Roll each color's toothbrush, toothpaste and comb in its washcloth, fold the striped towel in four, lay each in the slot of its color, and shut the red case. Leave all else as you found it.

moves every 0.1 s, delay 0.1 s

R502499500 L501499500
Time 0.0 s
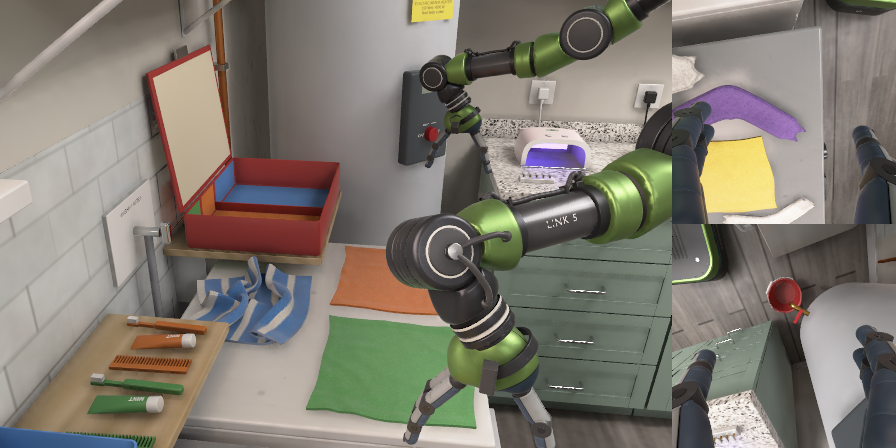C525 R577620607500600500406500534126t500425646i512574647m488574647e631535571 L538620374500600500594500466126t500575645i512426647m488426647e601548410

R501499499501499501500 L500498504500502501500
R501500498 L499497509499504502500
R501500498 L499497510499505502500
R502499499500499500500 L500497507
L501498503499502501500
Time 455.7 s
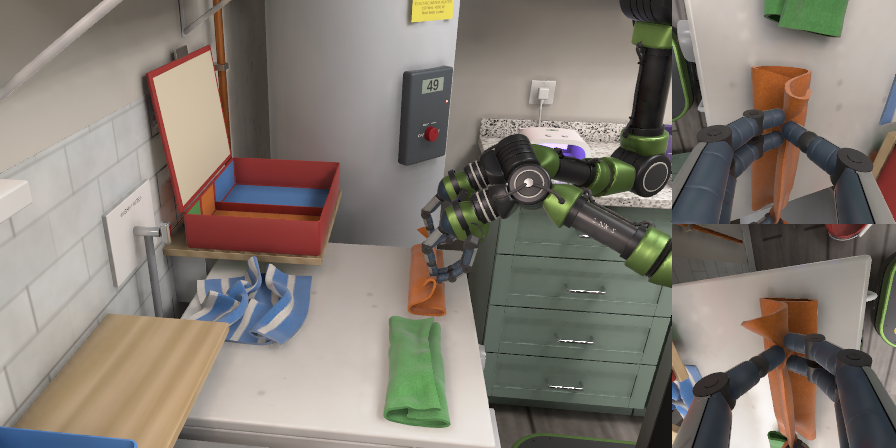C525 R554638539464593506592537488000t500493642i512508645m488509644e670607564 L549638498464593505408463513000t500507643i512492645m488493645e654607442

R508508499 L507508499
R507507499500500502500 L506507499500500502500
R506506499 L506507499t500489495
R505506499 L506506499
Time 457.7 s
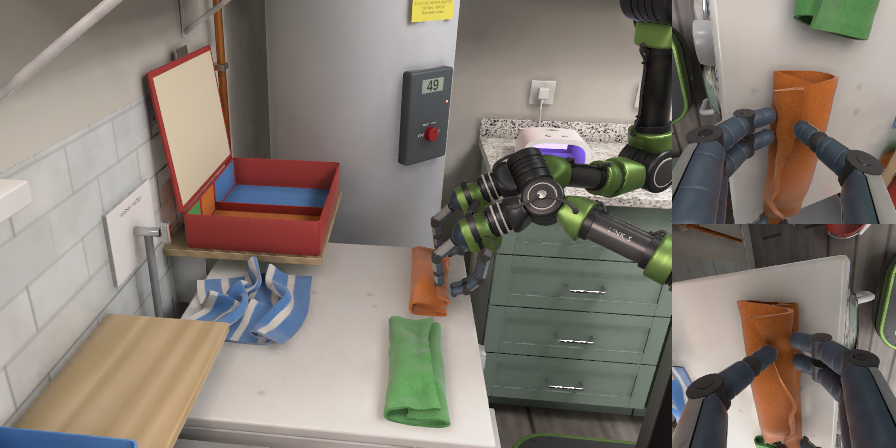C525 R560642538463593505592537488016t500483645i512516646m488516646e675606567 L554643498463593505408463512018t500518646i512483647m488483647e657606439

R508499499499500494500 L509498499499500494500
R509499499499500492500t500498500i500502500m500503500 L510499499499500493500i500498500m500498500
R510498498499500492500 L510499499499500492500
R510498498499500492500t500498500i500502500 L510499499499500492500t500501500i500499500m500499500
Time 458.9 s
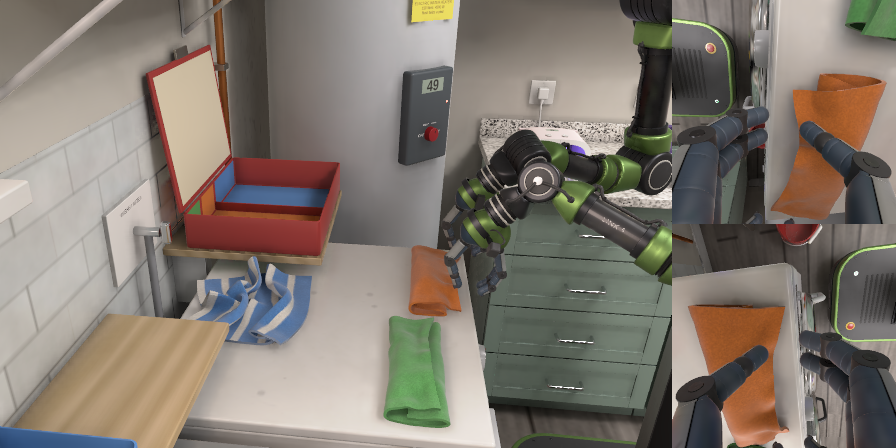C525 R570641536489599501599511487031t500476645i512523647m488523647e671607565 L564641496489599502402489513031t500525646i512477647m488477647e654607441

R505493500499500494500 L505492499499500494500t500503500
R502492500499500495500t500497500i500504500m500504500 L502492499499500495500t500503500i500497500m500497500
R500491500500500496500t500497500i500503500m500503500 L500491500500500496500t500503500i500497500m500497500
R498489500500500497500t500496500i500504500m500504500 L498490500500500496500t500503500i500497500m500497500
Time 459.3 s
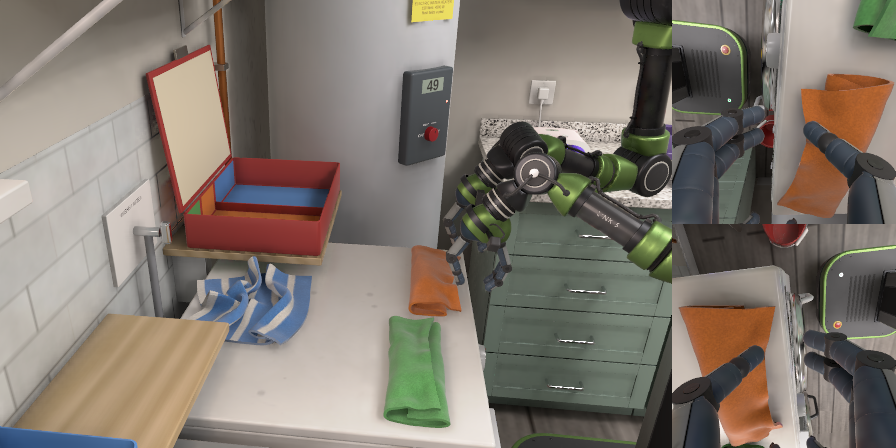C525 R571639536496600500599504486038t500472645i512527647m488527647e668607563 L566639496495600501401495513038t500528646i512473647m488473647e652607444

R497488500500500497500t500496500i500504500m500504500 L497488500500500497500t500504500i500496500m500496500
R495487501500500497500t500497500m500504500 L495487501499500497500
R493487501t500496500i500505500m500505500 L494486501t500505500i500495500m500495500
R492487501500500498500 L492487501
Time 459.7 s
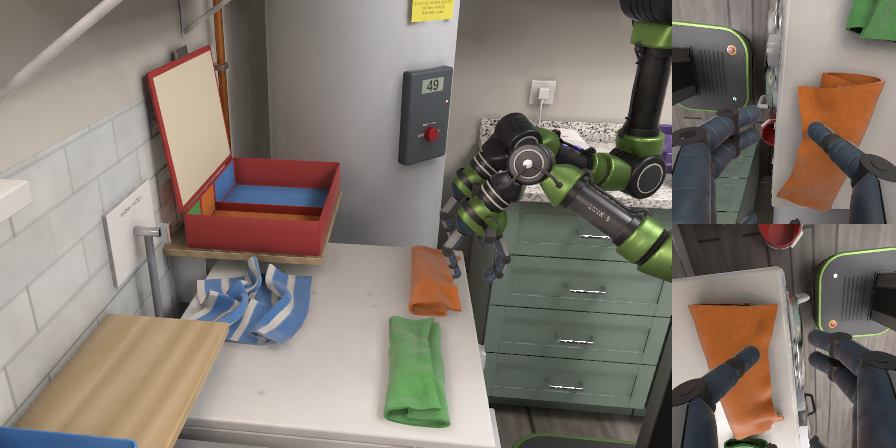C525 R569635536499600500599501487047t500467645i512531647m488532647e664608561 L564635496499600500401499513046t500532646i512469647m488469647e648608447

R494490501 L494490501500500499500
Ri500501500m500501500
Rt500499500
hold
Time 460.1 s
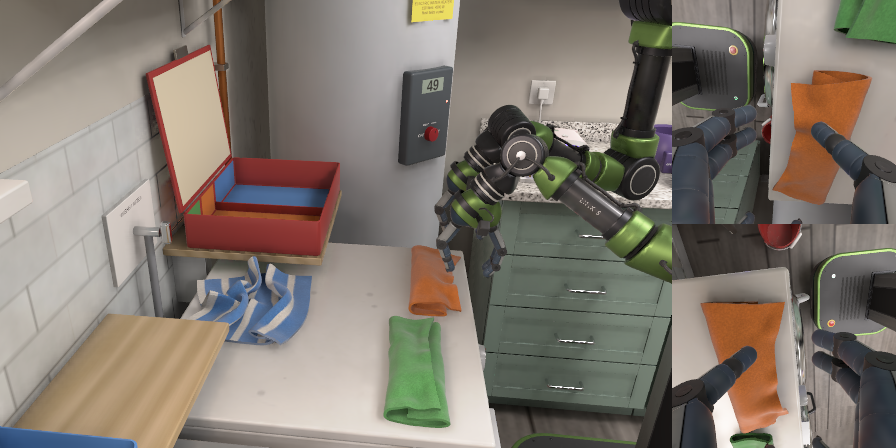C525 R567632537500600500599500486051t500465645i512534647m488534647e661608560 L562632497500600500401500513051t500535646i512467647m488467647e646608448

hold
R493500497t500496500i500504500m500504500 L493500503t500504500i500496500m500496500
R484501495 L485500507
R478501494t500494500i500506500m500506500 L479501509t500506500i500494500m500494500
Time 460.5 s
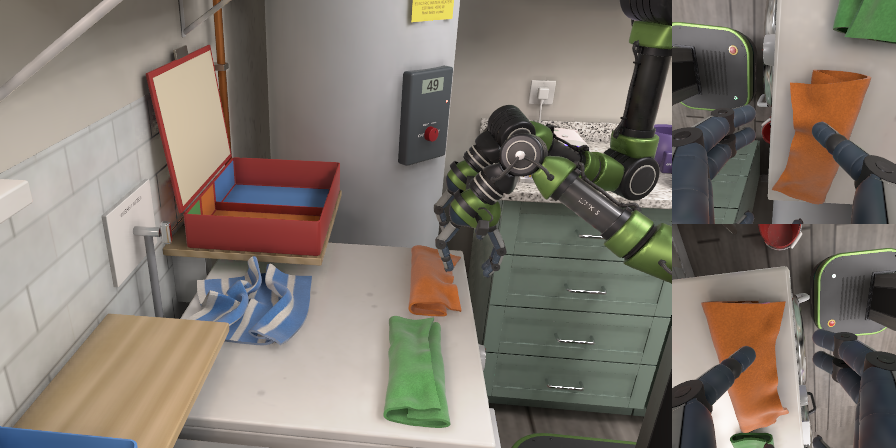C525 R565632536500600500599500487057t500463645i512536647m488536647e659608560 L560632497500600500401500513056t500537646i512464647m488464647e644608450

R477501494t500497500i500504500m500504500 L479501509t500503500i500497500m500496500
R480502494t500495500i500505500m500505500 L481502508t500505500i500494500m500494500
R482502495499500501500 L483502508i500496500m500496500
R484502496t500495500i500505500m500505500 L485503507500501501500t500505500i500495500m500495500
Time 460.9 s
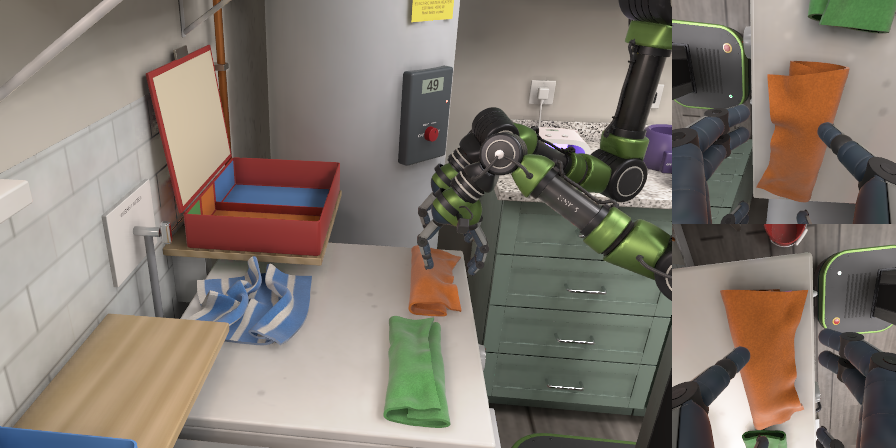C525 R557633534500600500599500487067t500457645i512541647m488541647e652608557 L553633501500600500401500513067t500543646i512459647m488458647e638608454

R486503497 L487503506i500496500
R487504498t500497500i500503500m500504500 L488504504t500503500i500496500m500497500
R489505499t500497500i500503500 L489505503500500500500t500503500i500497500m500497500
R491506500 L491506502
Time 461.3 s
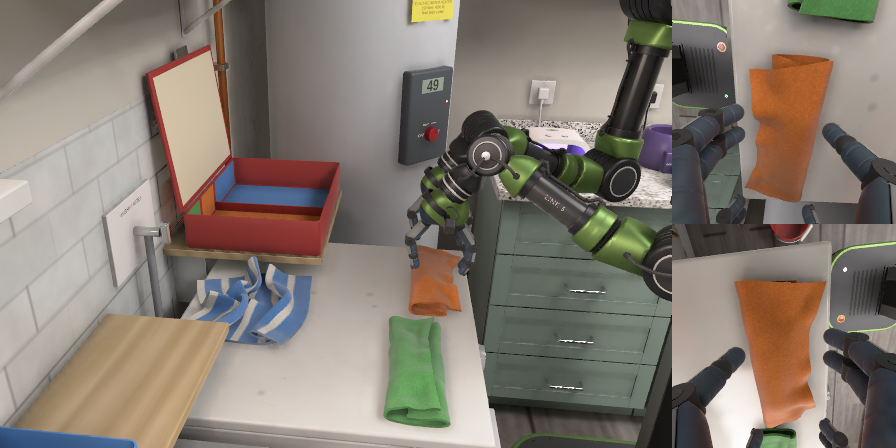C525 R552635533500600499599500487075t500453646i512545647m488546647e648607556 L548635502500600500401500514075t500546646i512454647m488455647e634607456

R492507500t500498500m500502500 L492507502i500498500m500498500
R494509500 L494509501i500499500
R494511501m500501500 L495511501
R496513501 L496512500
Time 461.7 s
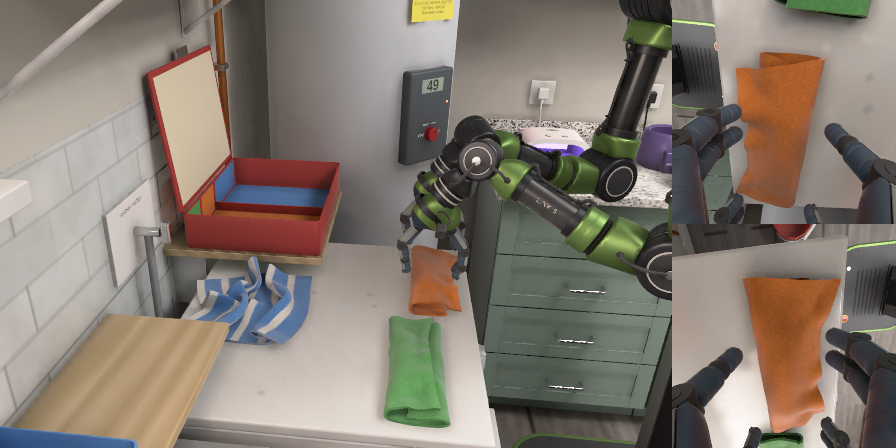C525 R550638533500600499599500487078t500452646i512547647m488547647e646607556 L545638503500600500401500514077t500548646i512453647m488453647e633607457

R497512500 L497512500
R499512500 L499512500
R500510500 L500511500
R501510500 L501510500
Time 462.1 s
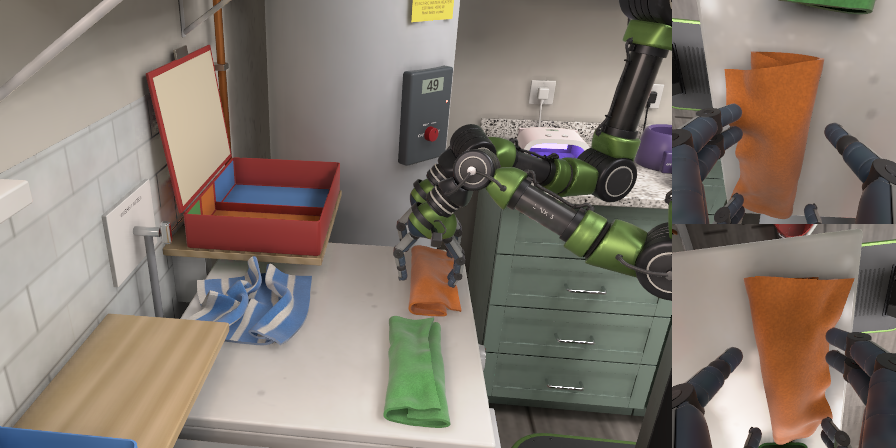C525 R549642534500600499599500487078t500452646i512547647m488547647e646607556 L544642503500600500401500514077t500548646i512453647m488453647e633607456

R501509500 L501509500
R501509500 L501509500
R501508500 L501508500
R501507500 L501507500
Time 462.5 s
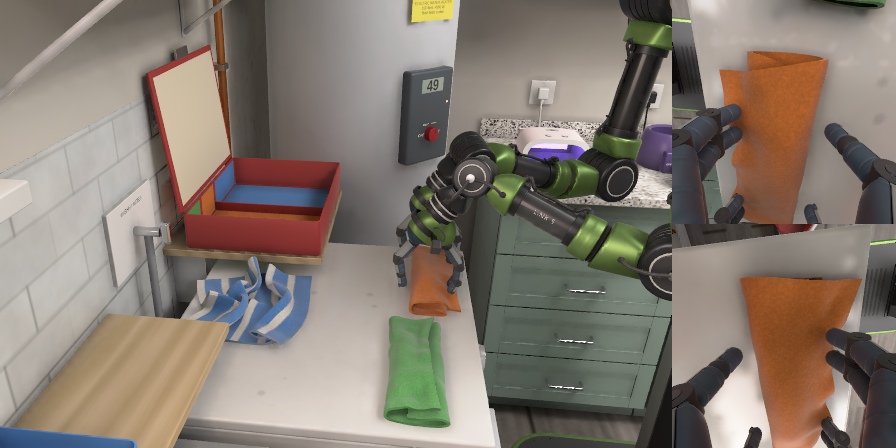C525 R549646534500600499599500487078t500452646i512547647m488547647e647607556 L544646503500600500401500514077t500548646i512453647m488453647e633607456

R501506500 L501506500
R501505499 L501505500
R501505499 L501505500
R501504500 L501504500
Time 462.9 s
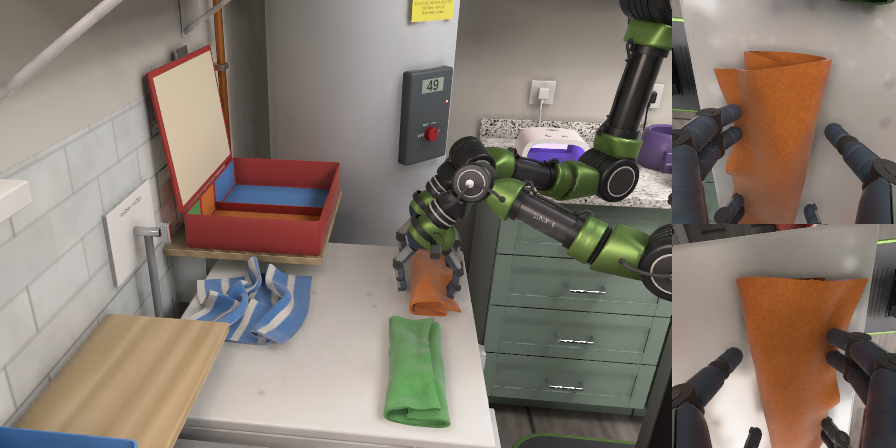C525 R549648533500600499599500486078t500452646i512547647m488547647e648607556 L544648503500600500401500514077t500548646i512453647m488453647e634607456

R501504500 L501504500
hold
hold
hold
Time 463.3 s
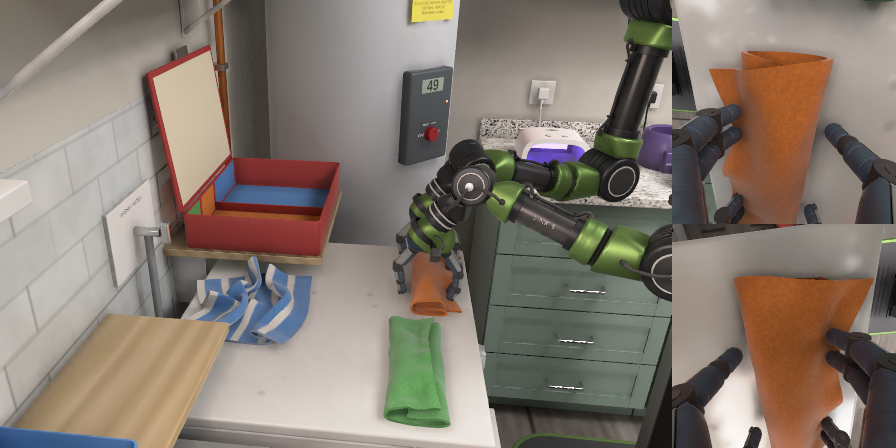C525 R549649533500600499599500487078t500452646i512547647m488547647e648607556 L544649503500600500401500514077t500548646i512453647m488453647e634607456

Ri500501500
hold
hold
hold
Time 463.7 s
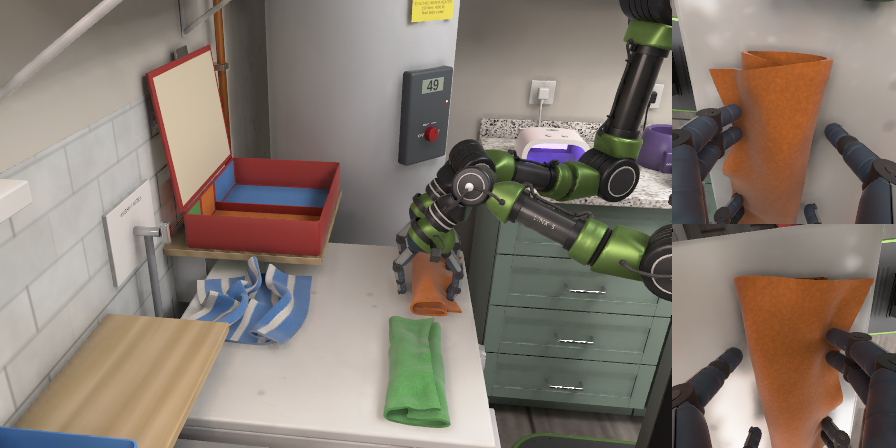C525 R549649533500600499599500487078t500452646i512547647m488547647e648607556 L544649503500600500401500514077t500548646i512453647m488453647e634607456

R502500500501500500500t500504500i500497500m500497500 L502500499t500497500i500503500m500503500
R503500500t500503500 Lt500498500
Rt500503500i500498500m500498500 L503500499i500502500m500502500
R503500500t500505500i500496500m500496500 Lt500496500i500504500m500504500
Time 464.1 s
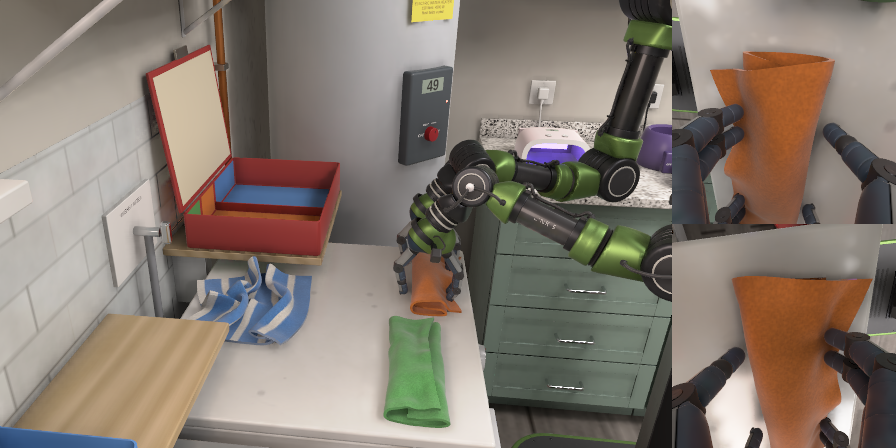C525 R549649533500600500599500487073t500455646i512545647m488545647e648607556 L544649503500600500401500514074t500546646i512455647m488455647e634607456

Rt500501500i500499500m500499500 Lt500500499i500501500m500501500
Rt500504500i500497500m500497500 Lt500496500i500503500m500503500
Rt500505500i500496500m500496500 Lt500498500
Lt500496500i500503500m500503500
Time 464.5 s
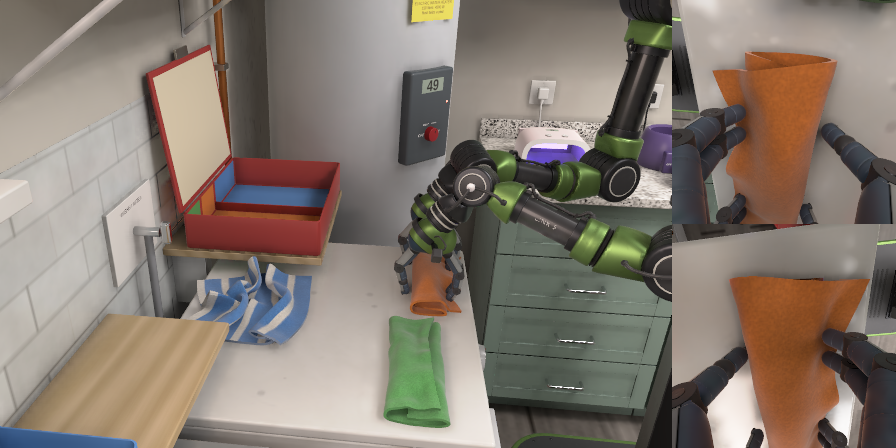C525 R549649533500600500599500487066t500459646i512542647m488542647e648607556 L545649503500600500401500514068t500543646i512458647m488457647e635607455

Rt500504500i500495500m500496500 Li500503500m500503500
Rt500504500i500495500m500495500 Lt500497500
Lt500495500i500504500m500504500
Rt500504499i500496499m500495499 Lm500504500
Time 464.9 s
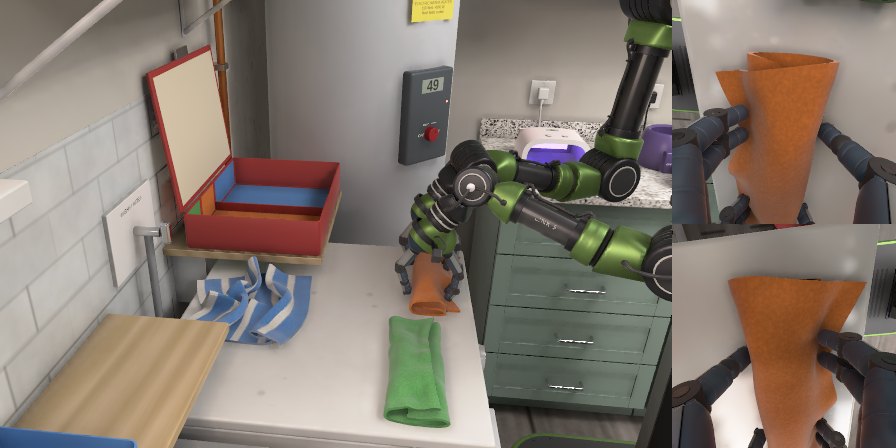C525 R550649533500600500599500487057t500464646i512537647m488538647e648607556 L545649503500600500401500514062t500539646i512460647m488460647e635607455

Ri500496499 Lt500495500i500504500m500505500
Rt500504500i500496500m500496500 Lt500496499i500504499m500505499
Ri500496500m500496500 Lt500496499i500505499m500505499
Rt500503500m500496500 Lt500496500m500505500
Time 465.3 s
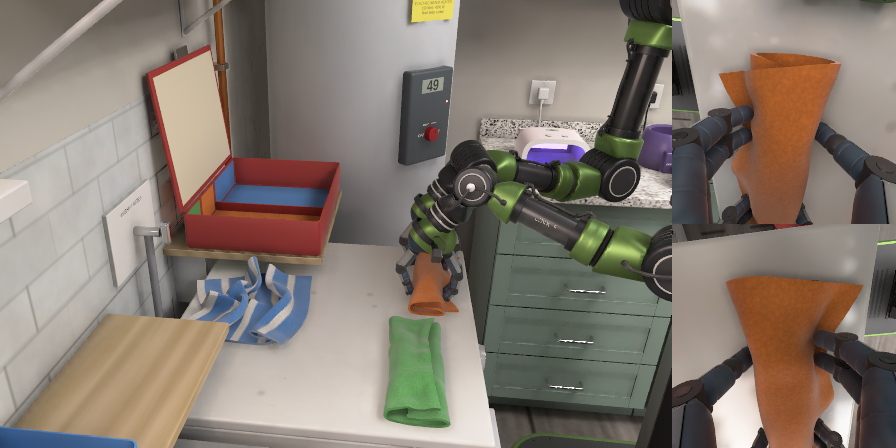C525 R549649533500600500599500487050t500467645i512533646m488535646e648607556 L545649503500600500401500514053t500534645i512465646m488464646e635607455

Rt500503500i500496500m500496500 Lt500497500i500504500
Lt500497500i500504500m500504500
Ri500498500
Rm500498500
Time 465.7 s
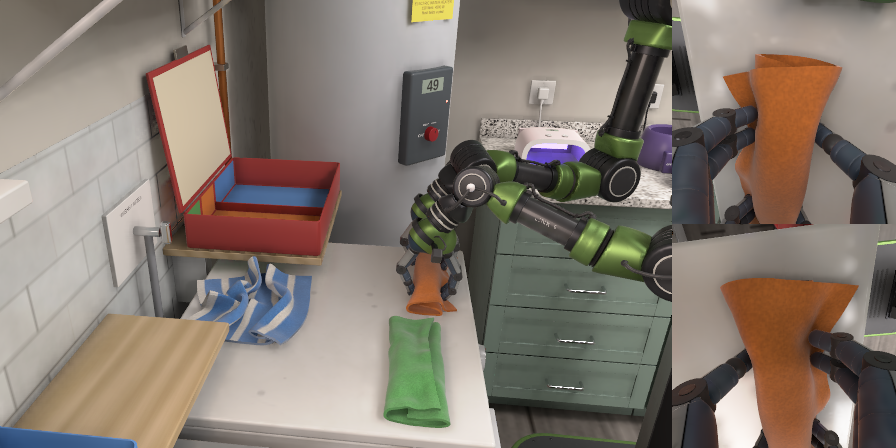C525 R549649533500600500599500487045t500470645i512530646m488532646e648607556 L545649503500600500401500514046t500531645i512469646m488468646e635607455

hold
hold
hold
hold
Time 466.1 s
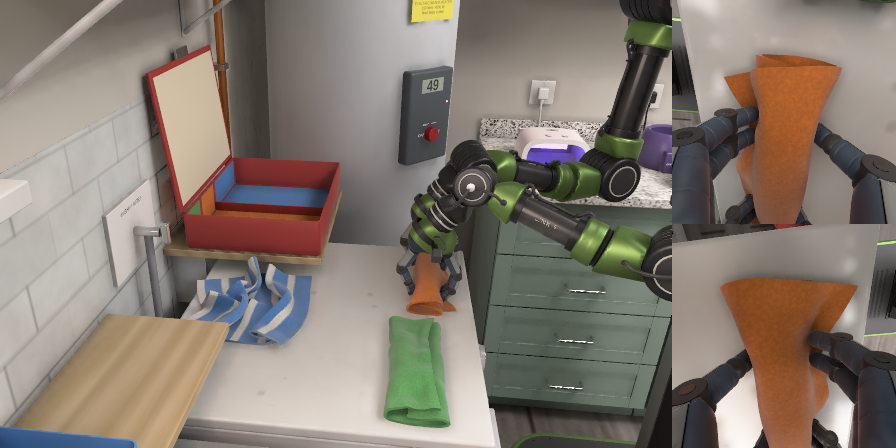C525 R549649533500600500599500487044t500470645i512530646m488531646e648607556 L545649503500600500401500514045t500531645i512469646m488468646e635607455

hold
Lt500500501
hold
hold
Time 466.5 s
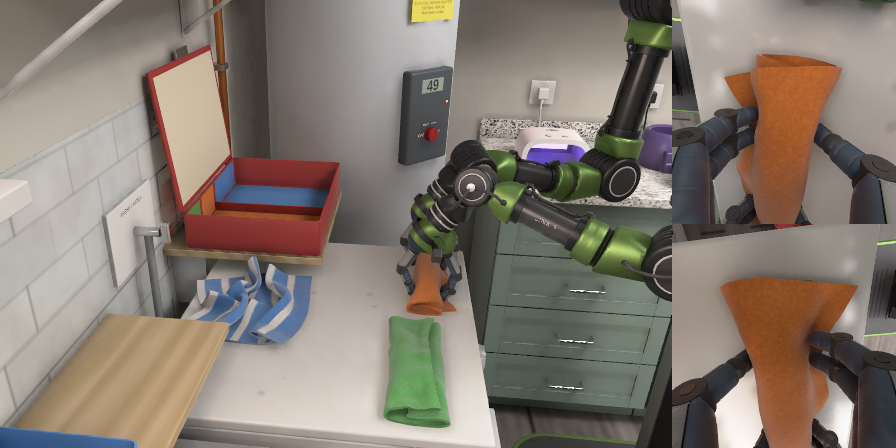C525 R549649533500600500599500487044t500470645i512530646m488531646e648607556 L545649503500600500401500514045t500531646i512469646m488469646e635607455

hold
Rt500499500 L502499500500499500500t500500499
Rt500500501i500500501 Lt500498499i500499500m500500501
Rt500501500 Lt500499500i500501501m500502501
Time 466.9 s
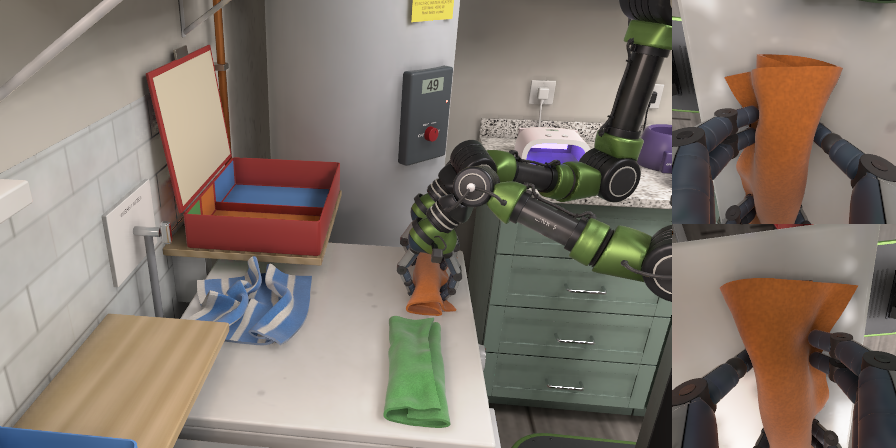C525 R549649533500600500599500487045t500469645i512531646m488531646e648607556 L545649503500600500401500513045t500531645i512469646m488469646e635607455

Rt500505499i500497500m500497500 Lt500497499i500501500m500501500
Rm500496500 Lt500495499i500503500m500503499
Rm500497500
Rt500501500 Lt500497500
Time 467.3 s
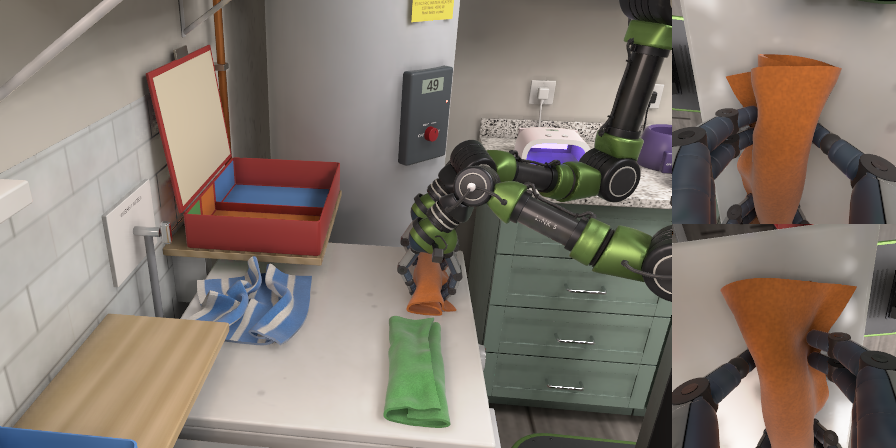C525 R549649533500600500599500487039t500473645i512528646m488529647e648607556 L545649503500600500401500513041t500528645i512471646m488470646e635607455

Lm500502500
Lt500499500
Rm500499500 Lm500501500
hold
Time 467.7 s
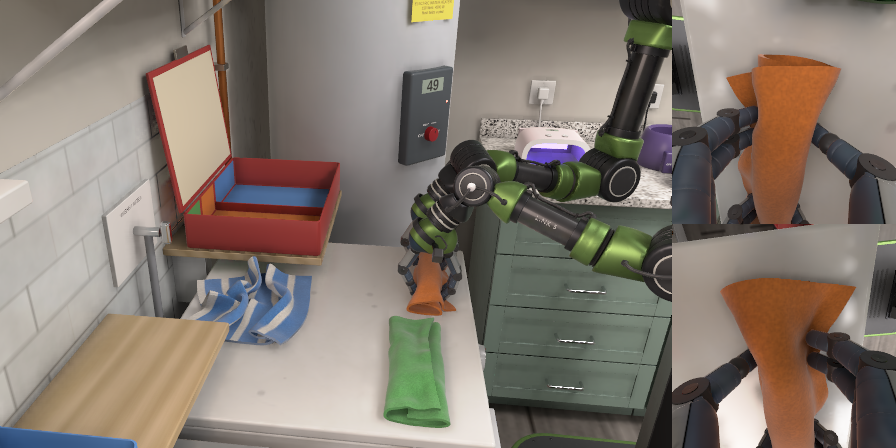C525 R549649533500600500599500487039t500473645i512528646m488529647e648607556 L545649503500600500401500513040t500528645i512471646m488470646e635607455

Rt500500501 Lt500499500i500500501
hold
Lt500500501
R501498500500500501500t500501500 L501498500500500501500i500500499
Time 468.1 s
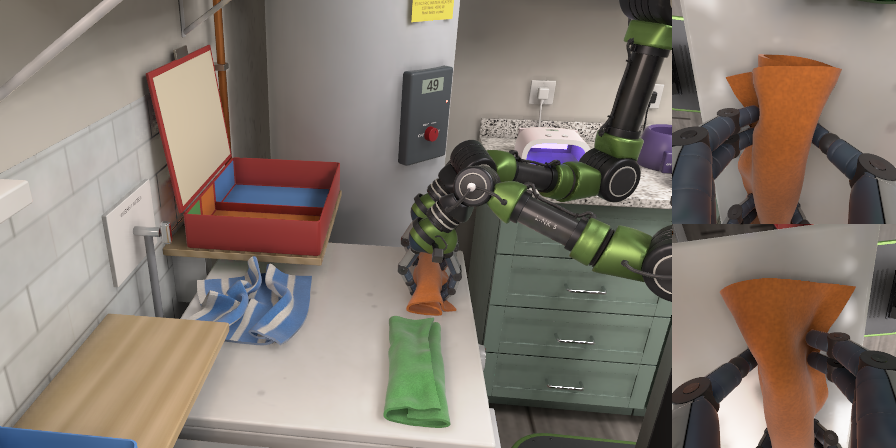C525 R549649533500600500599500487040t500472646i512528646m488529647e648607556 L545649503500600500401500513041t500528646i512470647m488470646e635607455

R501496500 L501497500t500499500i500501499
R501495500500500502500 L501495501500500502500
R501494500500500502500 L500495501500500502500
R501494500500500503500 L500494500500501503500
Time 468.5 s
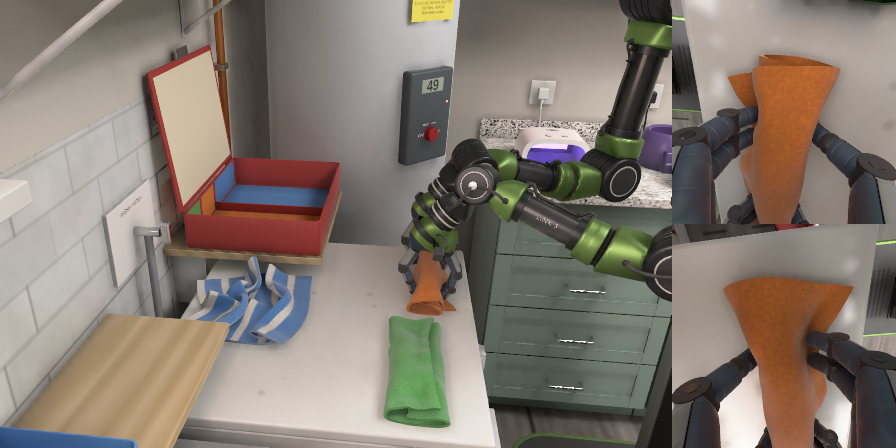C525 R549648534498600500599502487039t500472646i512528646m488529647e649607557 L545648503498600500401498513041t500528646i512471646m488470646e635607455

R500494500500500504500 L500494500500501503500
R500494500500500504500m500499500 L500493500500500504500
R499493500501500504500 L499493501501500504500
R499492500501500505500 L499493500501500505500
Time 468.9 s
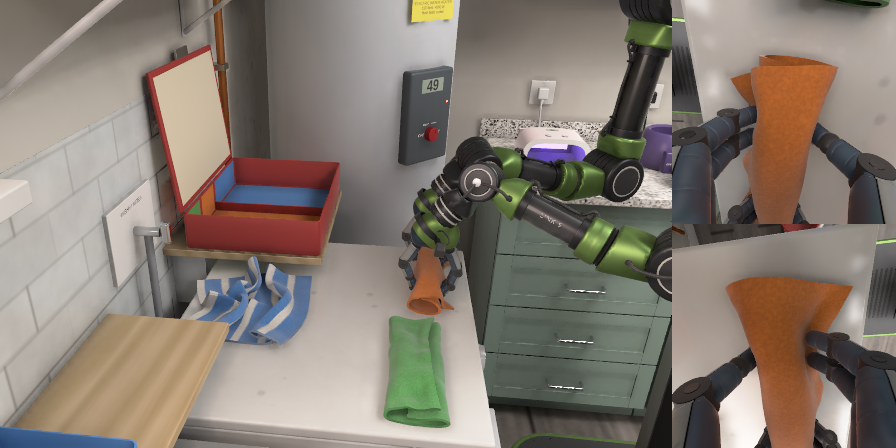C525 R549646534494600500599506487039t500473646i512528646m488528647e651608557 L544646503494600500401494514041t500528646i512471646m488470646e636608455

R499492500501500506500m500499500 L498493500501500506500
R499493500501500508500 L499492500501500508500
R499493500501500510500 L499492501501500510500
R499492501502500511500i500499500 L499492500501500512500
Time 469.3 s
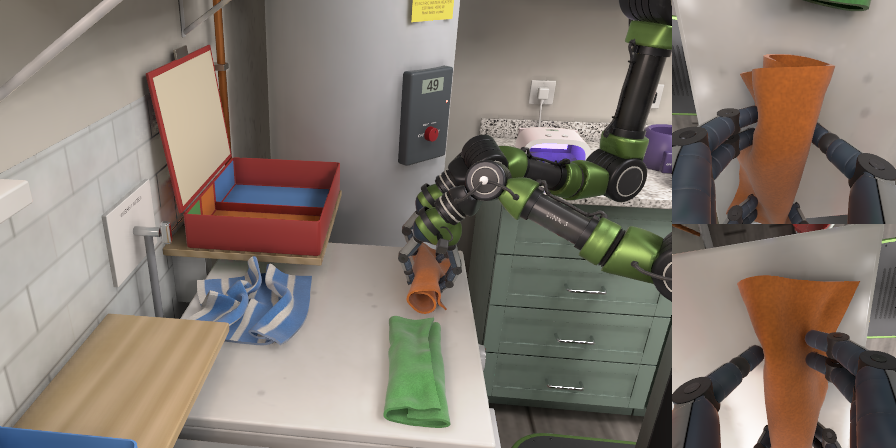C525 R548644534485599502598515487038t500473646i512528646m488527647e654608558 L543644503486599501402485514041t500528646i512471646m488470646e639608453

R498491500502500513500 L498491501502500513500
R497491500502500514500 L497491500502500514500
R497492500501500514500t500497500i500502500m500502500 L497491500502500513500
R499495500501500509500 L498494500501500510500
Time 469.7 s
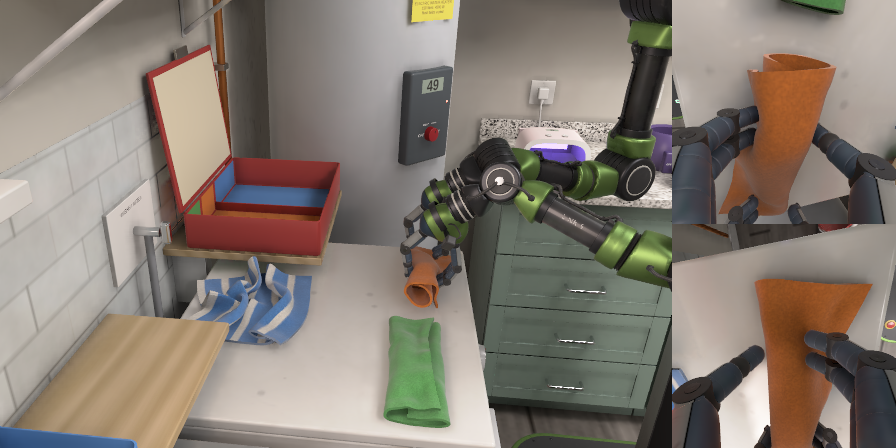C525 R547641534470595504594530487038t500472646i512527646m488528647e659608560 L542641503470595503406470513041t500528646i512471646m488470646e644608449

R500497500
hold
R500499500500500501500
hold
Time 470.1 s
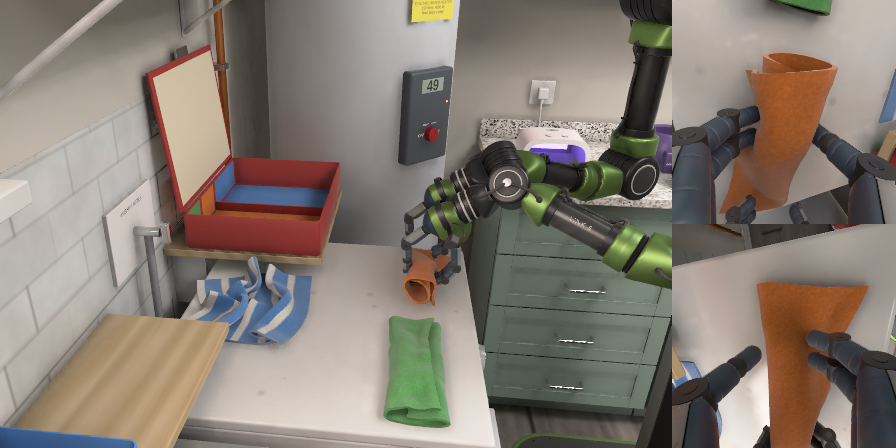C525 R546640534466594505593534487042t500470646i512529646m488529647e661608560 L541640504466594504407465513041t500528646i512471646m488470646e645608449

hold
hold
hold
hold
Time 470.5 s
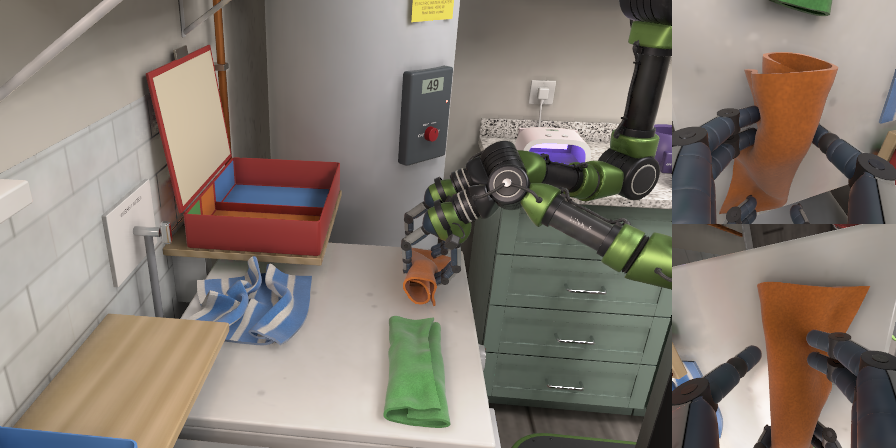C525 R546640534466594504593535487042t500470646i512529646m488529647e661608561 L541640504466594504407465513041t500528646i512471646m488470646e645608449

hold
hold
hold
hold
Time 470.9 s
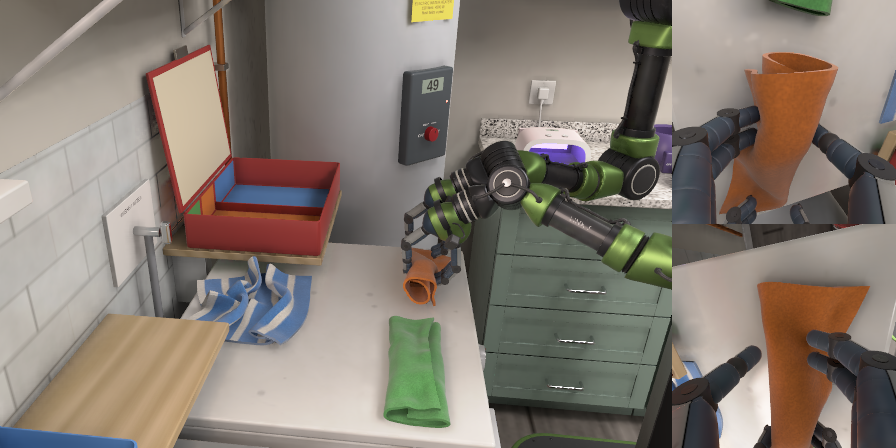C525 R546640534466594505593535487042t500470646i512529646m488529647e661608561 L541640504466594504407465513041t500528646i512471646m488470646e645608449

hold
hold
hold
hold
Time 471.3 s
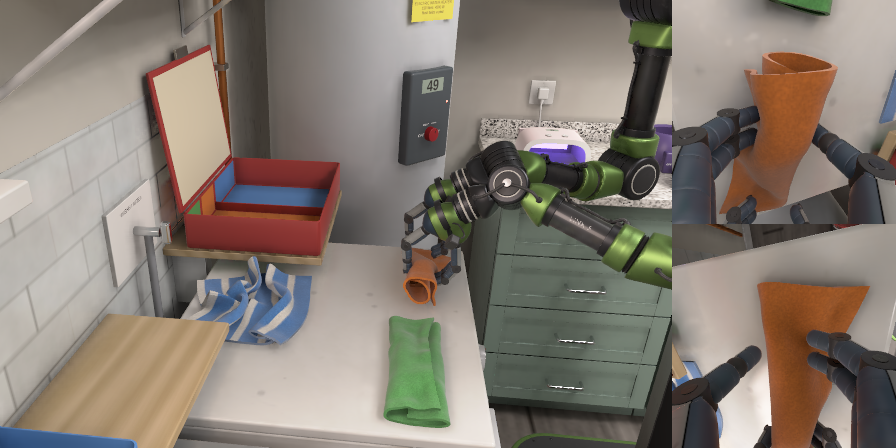C525 R546640534466594504593535487042t500470646i512529646m488529647e661608560 L541640504466594504407465513041t500528646i512471646m488470646e645608449

hold
hold
hold
hold
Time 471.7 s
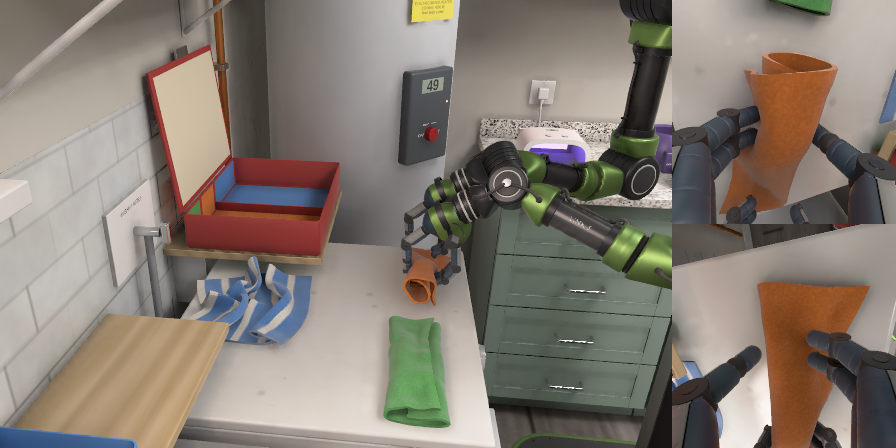C525 R546640534466594504593535487042t500470646i512529646m488529647e661608560 L541640504466594504407465513041t500528646i512471646m488470646e645608449

hold
hold
hold
hold
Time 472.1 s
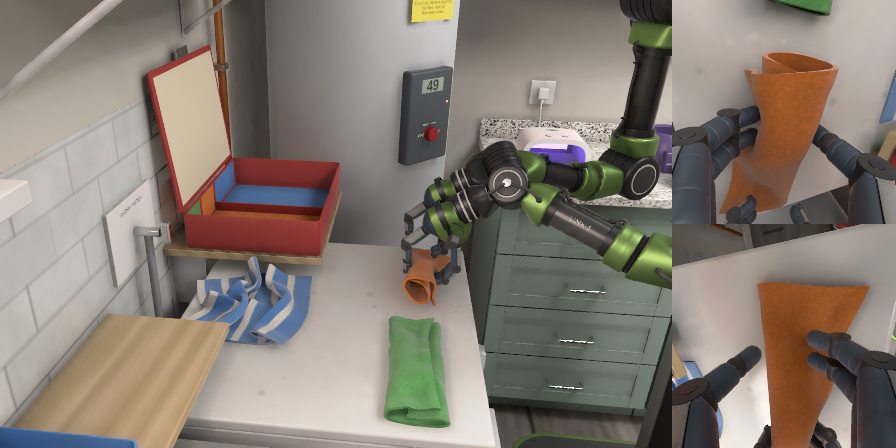C525 R546640534466594504593535487042t500470646i512529646m488529647e661608560 L541640504466594504407465513041t500528646i512471646m488470646e645608449

hold
hold
hold
hold
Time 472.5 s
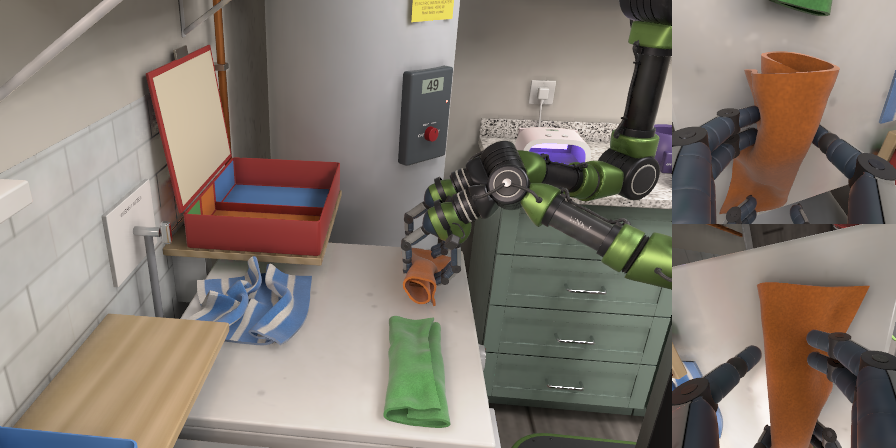C525 R546640534466594505593535487042t500470646i512529646m488529647e661608560 L541640504466594504407465513041t500528646i512471646m488470646e645608449

hold
hold
hold
Lt500502500
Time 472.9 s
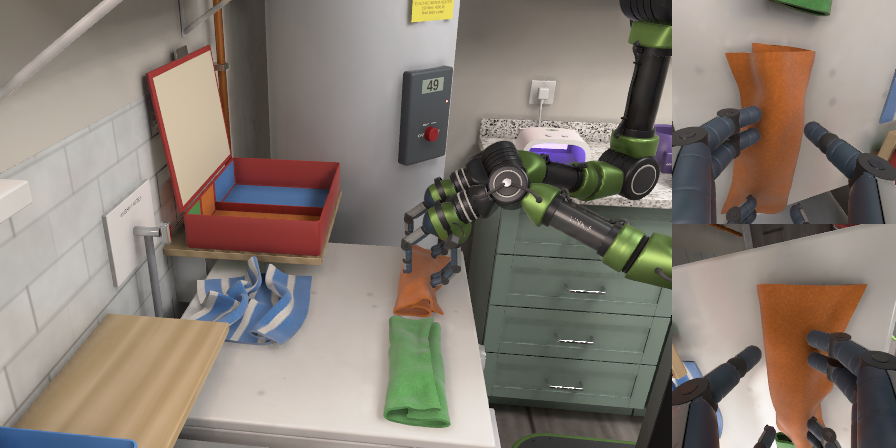C525 R546640534466594505593535487042t500470646i512529646m488529647e661608560 L541640504466594504407465513040t500528646i512471646m488470646e645608449

Lt500503500i500499500
hold
hold
Rt500499500 Lt500501500m500499500
R500498499500500497500t500497500i500503500m500503500 L500497502500500497500t500503500i500497500m500497500
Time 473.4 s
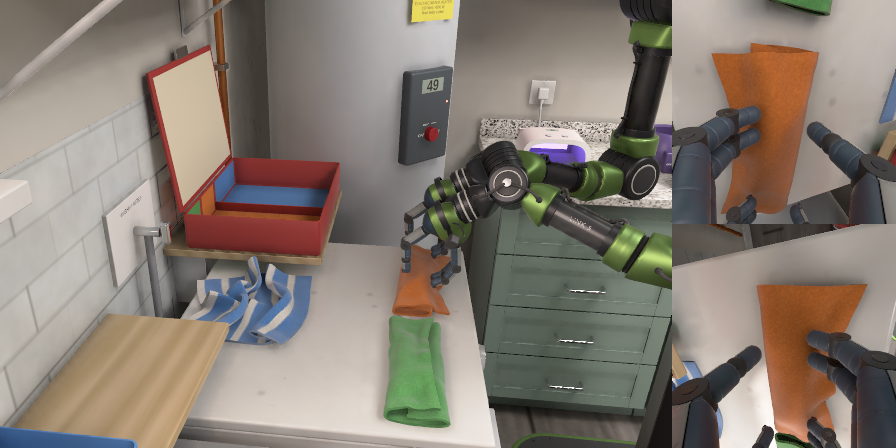C525 R546640534466594505593535487043t500470646i512529646m488529647e661608560 L541640504466594504407465513043t500531646i512470646m488470646e645608449

R499496497499500494500t500496500i500504500m500504500 L499496504500500494500t500504500i500496500m500496500
R498494496499500492500t500495500i500505500m500505500 L498494505499500492500t500505500i500495500m500495500
R498495496499500492500 L498495505499500492500
R498496496499500492500t500495500i500505500m500505500 L499496504499500492500t500505500i500495500m500495500
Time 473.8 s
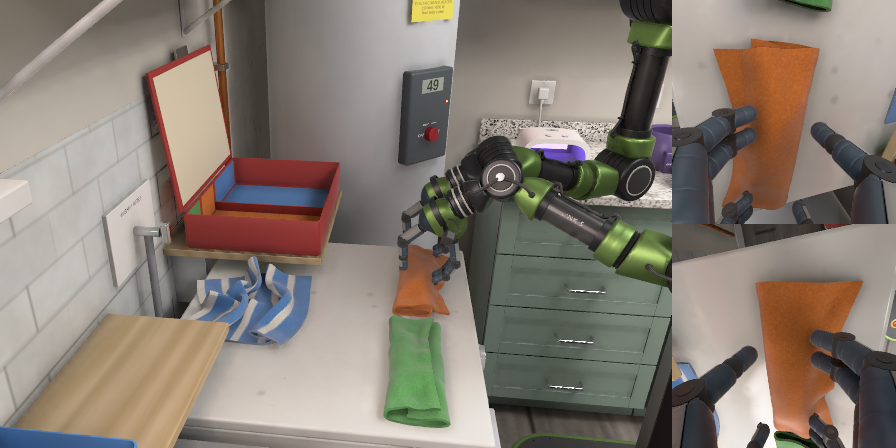C525 R545639533473596504595527487052t500465646i512534646m488534647e656608559 L541639505473596503405473513052t500535646i512466646m488466646e641608452

R498496497499500492500 L499497503499500492500
R499497497499500492500t500495500i500505500m500505500 L499497502499500492500t500505500i500495500m500495500
R499498498499500492500 L498497502500500493500
R499500500499500492500t500495500i500505500m500505500 L498499501500500493500t500505500i500495500m500495500
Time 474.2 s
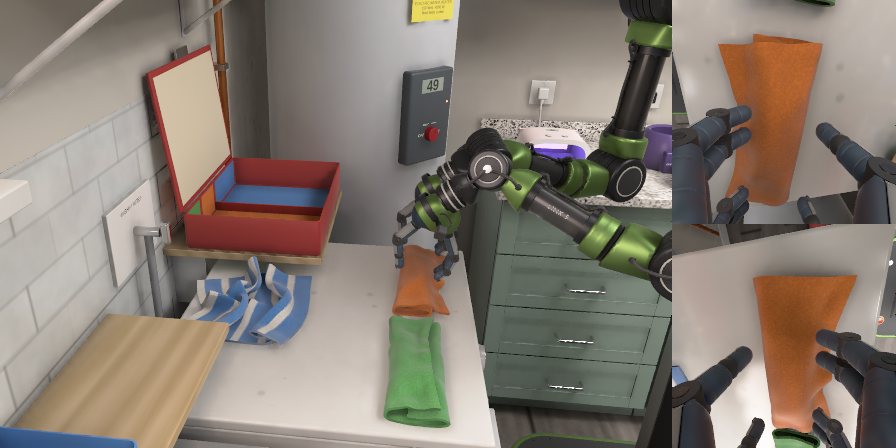C525 R545638532483598502598518487062t500460646i512538646m488539647e651608557 L540638506482598502402482513062t500540646i512461646m488461646e636607455

R498500500499500492500m500504500 L499500501499500492500
R498501500499500492500t500495500i500506500m500506500 L499502501499500492500t500505500i500495500m500495500
R498502500499500492500i500504500m500504500 L499502500499500492500
R499504500499500493500t500496500i500505500m500505500 L499504500499500492500t500504500i500495500m500495500
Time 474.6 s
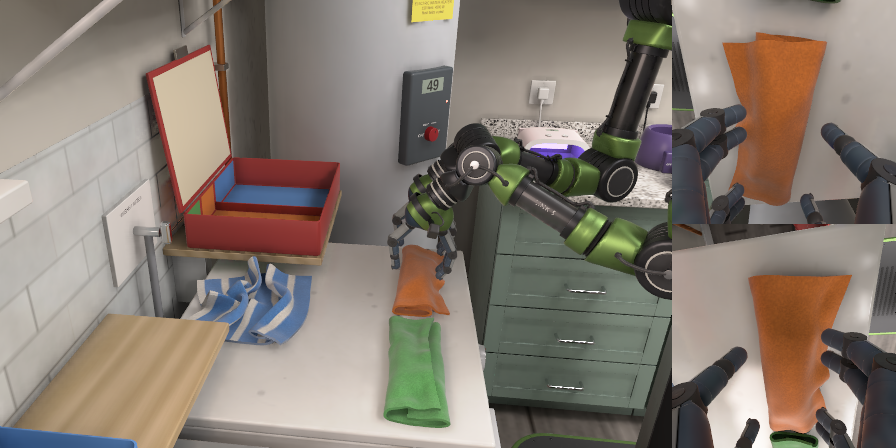C525 R544638532492600501599508487072t500455646i512544646m488544647e645607555 L540639506492600501401492513072t500545646i512456646m488456646e632607458

R499505501499500494500t500496500i500504500m500504500 L498505500499500493500t500504500
R499506500499500495500 L499506500499500495500i500497500
R500507500499500496500 L500507500499500496500
R501509500 L501509500
